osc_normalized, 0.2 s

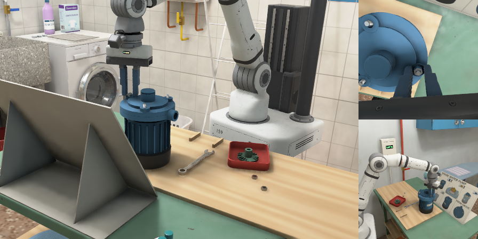R 618 -1 197, 0 0 -100, 57 -82 0, 19. Base. Camera 1234 792 493, -67 -66 -35, -71 71 3

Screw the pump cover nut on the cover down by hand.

[0.000, 0.000, 0.000, 0.000, 0.000, 0.000, 0.52, 0.000, 0.000, 0.000]
